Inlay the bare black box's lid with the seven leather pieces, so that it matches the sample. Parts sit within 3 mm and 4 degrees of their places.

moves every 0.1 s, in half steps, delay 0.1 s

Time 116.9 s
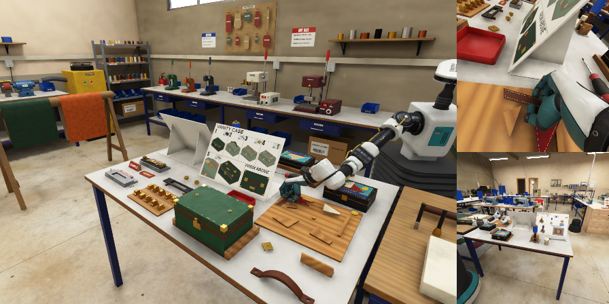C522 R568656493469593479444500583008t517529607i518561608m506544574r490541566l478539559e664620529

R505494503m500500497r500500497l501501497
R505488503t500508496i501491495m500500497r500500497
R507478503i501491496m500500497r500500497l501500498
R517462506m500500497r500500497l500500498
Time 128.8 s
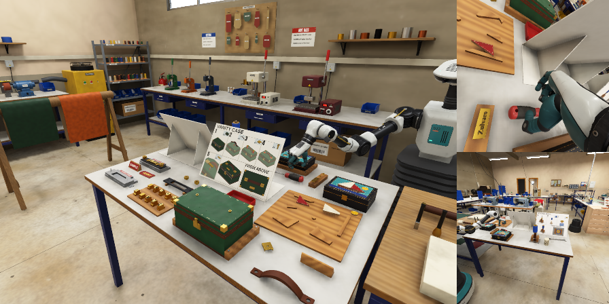C522 R591639538501600500408501462030t516516607i516579608m506544574r490540566l479539560e683619572

R504498499500500502500
hold
hold
hold
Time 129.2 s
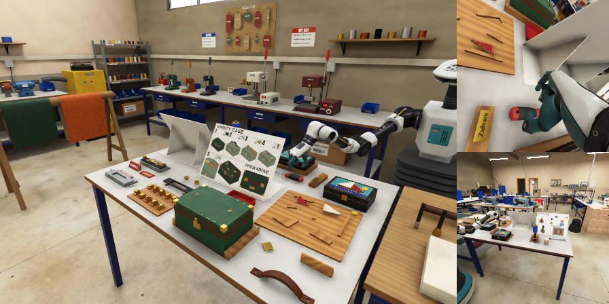C522 R591639537500600500408500462030t516516607i516579608m506544574r490540566l479539560e683620572

B504506502
B511518505
B519530509
B526540513
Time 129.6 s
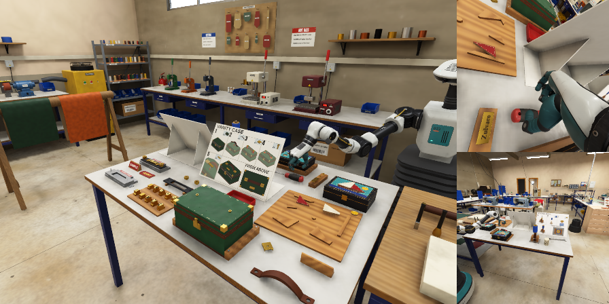C522 R592639531500600500408500461030t516516607i516579608m506544574r490540566l479539560e685620562

B530547515
B532551516
B532551516
B529546514
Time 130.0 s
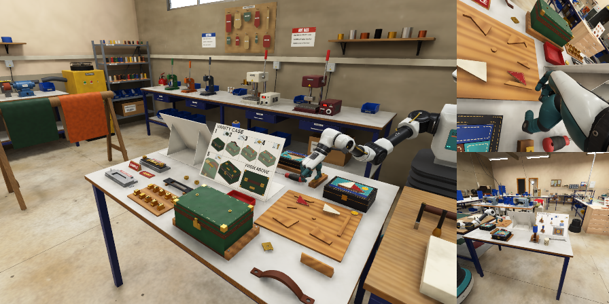C522 R599639497500600500410500457030t516516607i516579608m506544574r490540566l479539560e691620533

B525539512
B519530510
B511518506
hold
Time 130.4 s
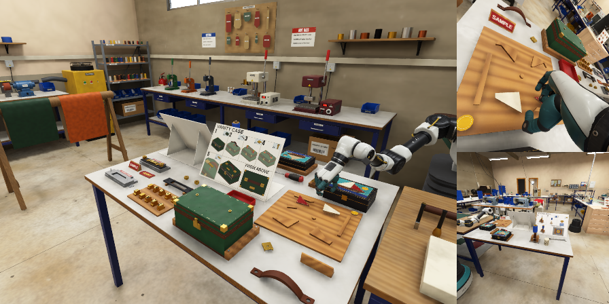C522 R605639474500600500411500454030t516516607i516579608m506544574r490540566l479539560e694620518

hold
hold
hold
hold
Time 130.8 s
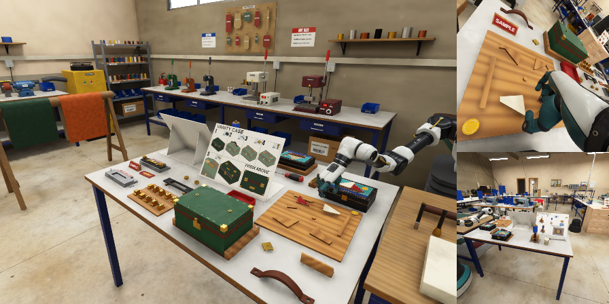C522 R606639474500600500411500454030t516516607i516579608m506544574r490540566l479539560e695620515

hold
hold
hold
hold
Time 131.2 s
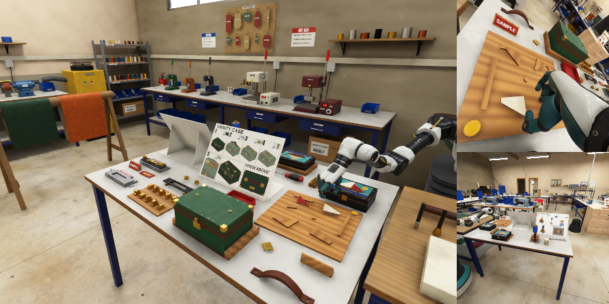C522 R606639472500600500411500454030t516516607i516579608m506544574r490540566l479539560e695620515

hold
hold
R502508498
R501524496500502500500
R501542494
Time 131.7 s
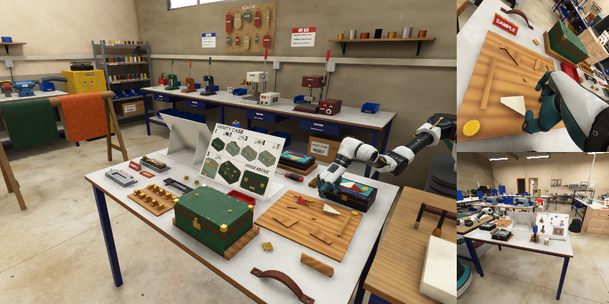C522 R606641472500600500411500454030t516516607i516579608m506544574r490540566l479539560e695620515

R501550494500502500500
R501550496
R502542500
R502528500
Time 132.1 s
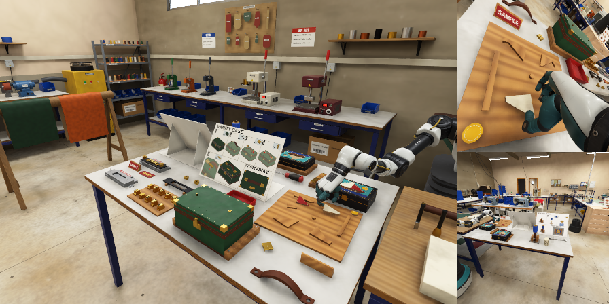C522 R605651471500600500411500455030t516516607i516579608m506544574r490540566l479539560e697624515

R502518502
R502506500
R502500502
hold
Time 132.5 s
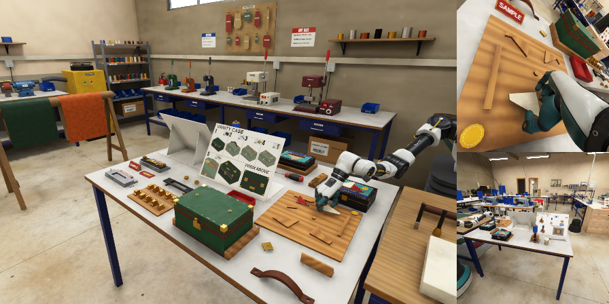C522 R605655471500600500411500455030t516516607i516579608m506544574r490540566l479539560e697624515

Rt500505500i500495500
hold
Ri501495499
Rt500500499i500499499
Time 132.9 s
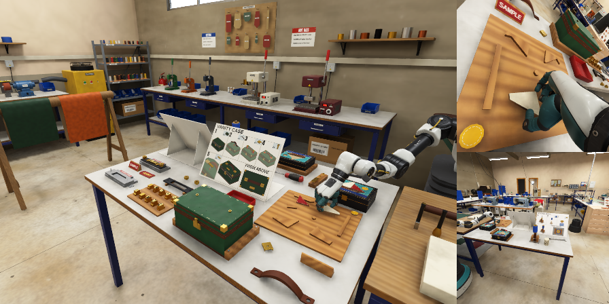C522 R605655471500600500411500455026t516519607i516575608m506544574r490540566l479539560e697624516

Rt500502499i500496499m500500498r500500498l500500498
Rt500503499m500500497r500500497l501500497
R504496499t500504499m500500497
R504490499i501496499m500500497r500500497l501501498
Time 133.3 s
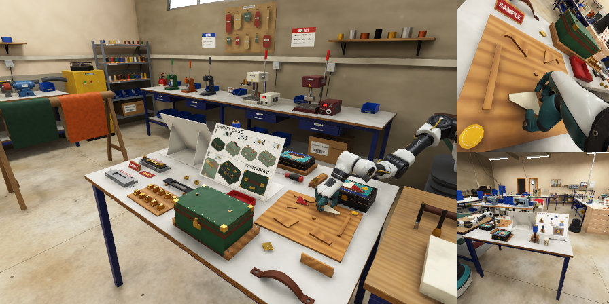C522 R605655471500600500411500455025t516519607i516574607m506544572r490540564l479539558e697624515

R504482499t501504499m500500497l500501498
R504472501i501495499m500500497r500501498
R504468501t501505499m500500497r500501498l500501498
R504470501i500494498m500500497r500501498l500501498
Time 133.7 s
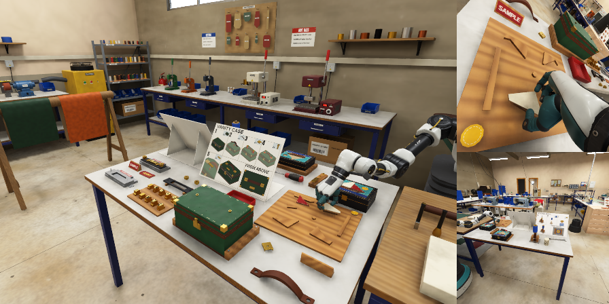C522 R605651471500600500411500455025t516519607i517574608m506544568r490541561l479540555e697623515

R502474502t501507499i501493498m500500497r500501497l500501498
R502482502
Rm500501498r500501498l500501498
hold
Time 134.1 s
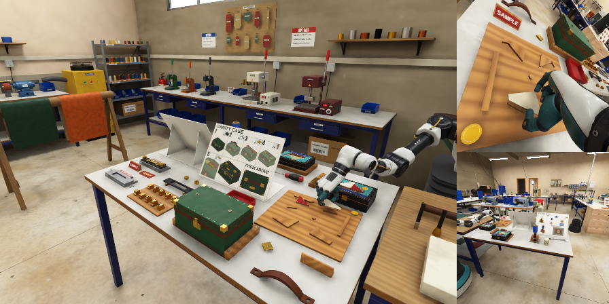C522 R605648471500600500411500455025t517519607i517574608m507544565r490541558l478541553e696622515

R504496499
Rt500507498m500500499r500501498l500500499
hold
R504492501
R503474506500504500500
R503452518500508500500
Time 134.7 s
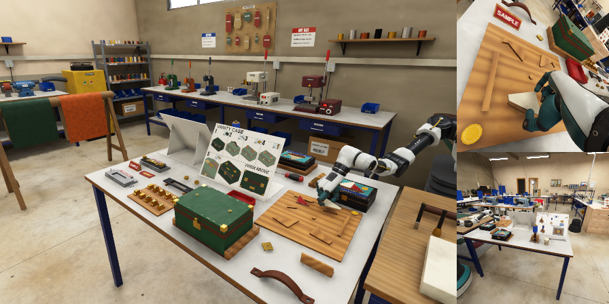C522 R605648471500600500411500455026t516519607i517574608m507545563r490543556l478542551e696622515

R503432548498522500500
R504428580498536500500
R503438607500548500500
R504452621500554500500
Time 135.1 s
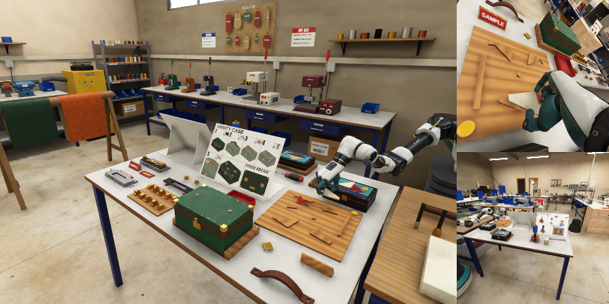C522 R605635482500600499404499471025t516519607i517574608m507545563r490543556l478542551e694623521

R505472629500558500500
R503482631498560500500
R503490631498560500500
R503494631500562500500
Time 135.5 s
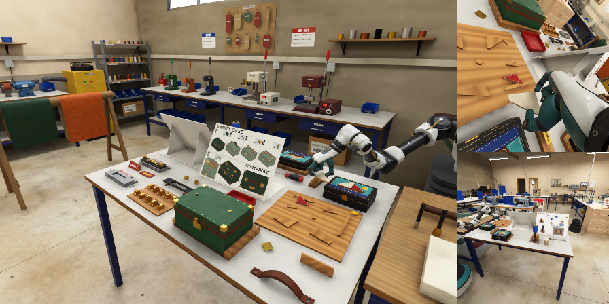C522 R605631507499600498401499510025t516519607i517574608m507545563r490543556l478542551e692626536

R503498631500562500500
R503502629500560500500
R503506629500558500500
R503510631500560500500
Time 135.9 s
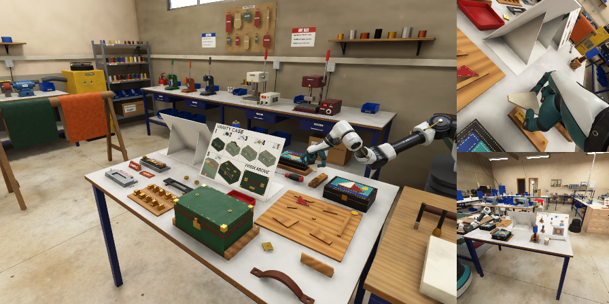C522 R605631533497600498413499550025t516519607i517574608m507545563r490543556l478542551e691626551

R503512631500560500500
R503514629500560502500
R505518629500560502500
R504520625500558502500
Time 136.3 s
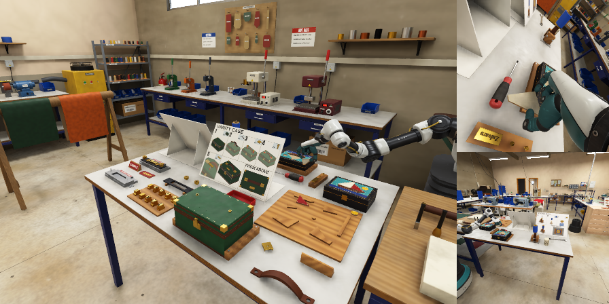C522 R605635558496600499441498580025t516519607i517574608m507545563r490543556l478542551e691622565

R505520615500552500500t502507498
R505520600500546500500
R505520572500534502500
R503518546502522502500
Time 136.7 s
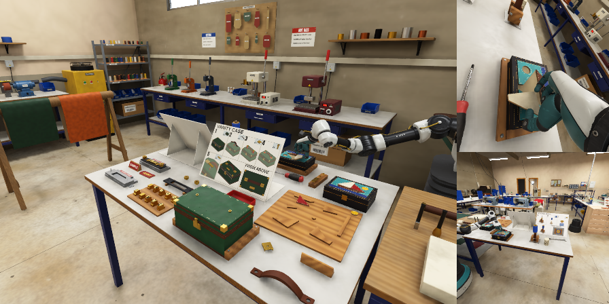C522 R605639578496600500469499595026t517519607i517574608m507545563r490543556l478542551e691619570

R503510524
R503500508500504500500
R504494501
hold
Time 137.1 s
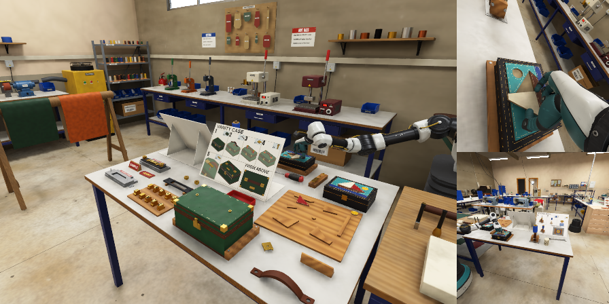C522 R605642585495600500479498598026t517519607i517574608m507545563r490543556l478542551e690618570

hold
R507498505502498502500
R507498507
R509498509501498504500
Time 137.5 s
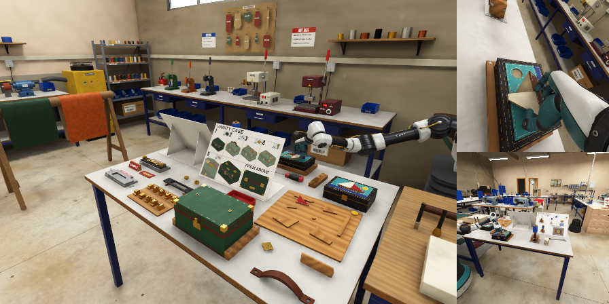C522 R605642585495600501478497598026t517519607i517574608m507545563r490543556l478542551e691618572

hold
R507498503500498502500
R504498501
R504502501
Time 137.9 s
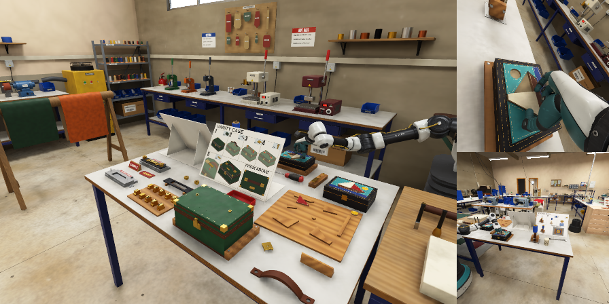C522 R605642586493600501477497597026t517519607i517574608m507545563r490543556l478542551e692618575

R504504501
hold
R504498499
hold
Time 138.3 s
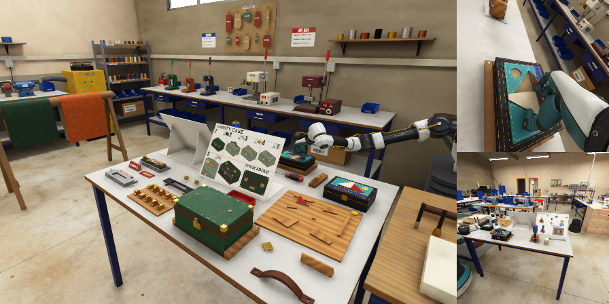C522 R605643586493600501477497597026t517519607i517574608m507545563r490543556l478542551e692618575

hold
hold
Rt500505499i500495498
Rt500502500i500498500
Rt500499500i500501500
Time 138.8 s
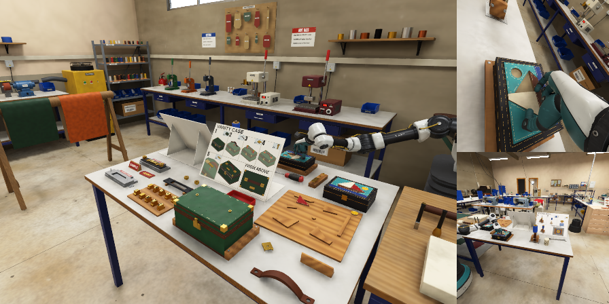C522 R605643586493600501477497597026t517519607i516574608m507545563r490543556l478542551e692618575

Rt499497501i500503500
hold
Rt499498501i500503500m500500501r500500501l500500501
Rt499499500
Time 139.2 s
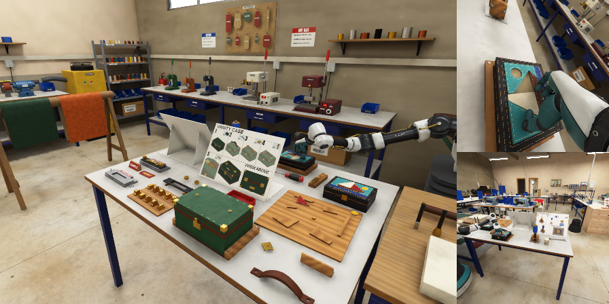C522 R605643586493600501477497597029t517517608i516577608m507545563r490543556l478542551e692618575

Rt499499500
R506496497
R504480487500498500500t500499500
R504462469500496498500t500503499i500495500m500499510r500498509l501497508
R504458429501490496500
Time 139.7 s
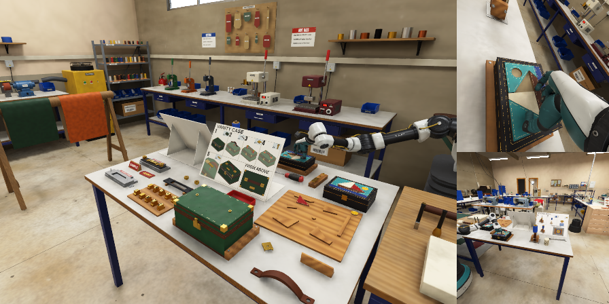C522 R605641585494600501476497597030t516516607i516578608m506545564r490542557l478542552e692618574

R504468390503484492500t500504499i500495500
R503478366503480490500i500499499
R504482360503478490500t501504499i501497498m500500499r500500499l501501499
R506486364504478489500t500499500i500499500m500500501r500499500l501500500
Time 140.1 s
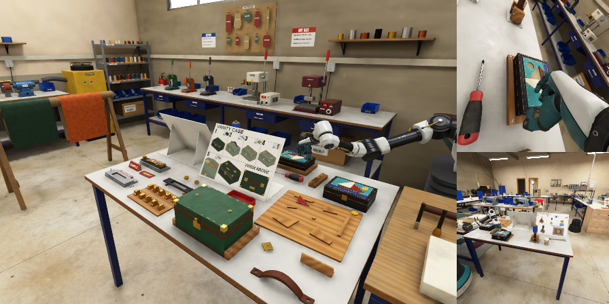C522 R605636560500600502464498593022t516521606i517572607m506544574r490541565l478539559e688620550

R508490363504478489500t500501500i500497500m500500499l500500499
R510492363504478489500t501501501i500500501m500500501r500500501l500500501
R514494361504478489500t500501500i500499500l501500500
R520494362505476491500t501501500i500501500l500500501
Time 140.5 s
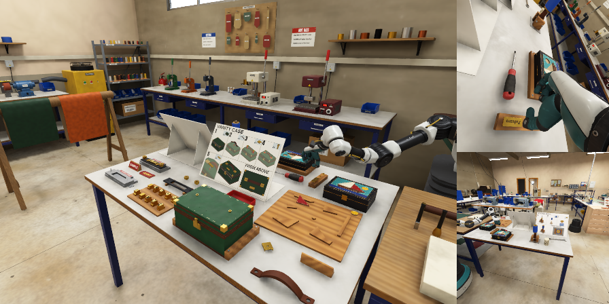C522 R607635536507600506452498588020t517522606i517571607m506544574r490540566l479539559e688618533

R524496363507476491500t500501500
R531498366506476489500
R537502365506474489500
R543504366506472489500
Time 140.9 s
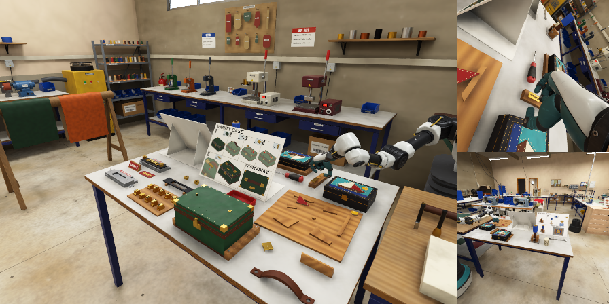C522 R612635505513598513436499577020t517523606i517571607m506544574r490540566l478539560e694610510

R550508371508472489500
R556512374511472490500
R563518380511472490500
R565526393509474491500
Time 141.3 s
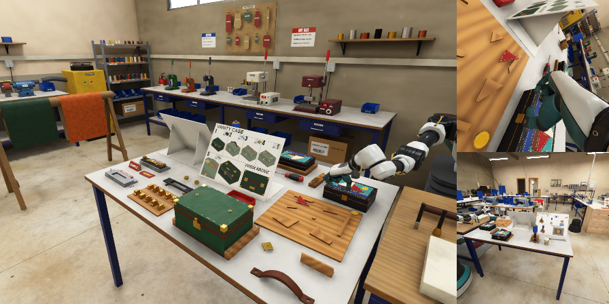C522 R623638480517596523422499563020t517523606i517571607m506544574r490540566l478539560e702605496

R562532410509476493500
R548538442507482495500
R532534471504490497500
R517520493500496498500
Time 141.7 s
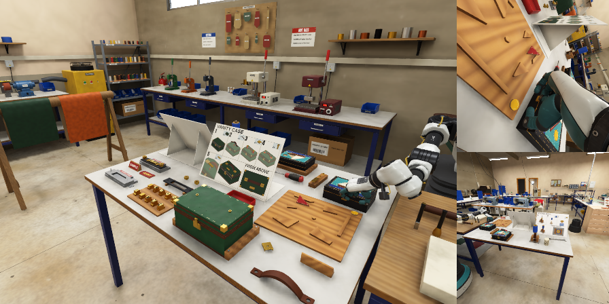C522 R632645467517594530415499552020t517523606i517571607m506544574r490540566l478539560e708607489

R508506501
hold
hold
R504510501
R506526501500502500500
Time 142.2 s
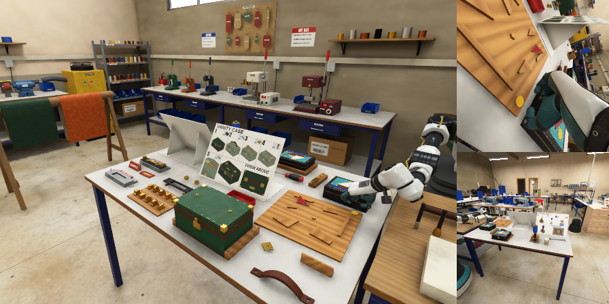C522 R633646467518594529415500552020t517523606i517571607m506544574r490540566l478539560e709609489

R506540501
R506538501500502502500
R504530501
R504518501
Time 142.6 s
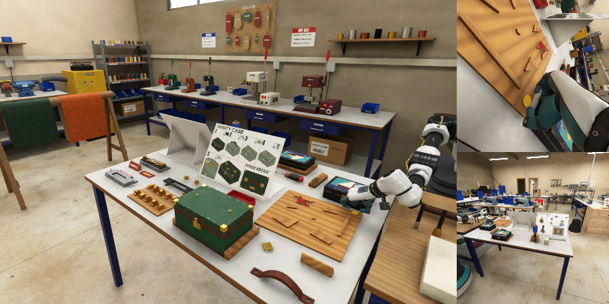C522 R633654467518594529415500553020t517523606i517571607m506544574r490540566l478539560e709610490

hold
hold
hold
Rt500505500i500496501
hold
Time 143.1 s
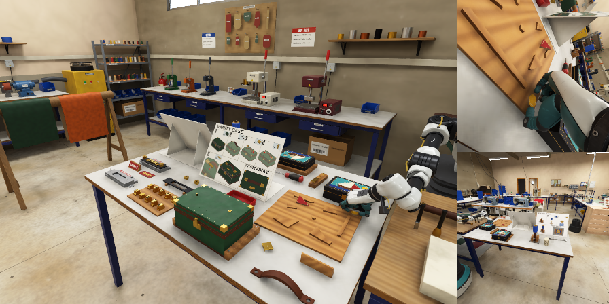C522 R633656467518594529415499553019t517523606i517571607m506544574r490540566l478539560e709610490

Ri501495500
Rt501502500i501495500
Ri501495500
Ri500497500
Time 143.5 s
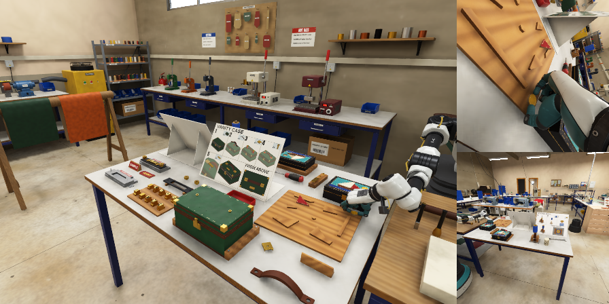C522 R633656467518594529415499553012t517528607i518565608m506544574r490540566l478539560e709610490

Rt500500499i500498499l501500499
Rt499502498i500497498m500500497r500500497l501500497
R504494501t500502498
R505486503t500505498i501495498m500500497r500500497l500500497
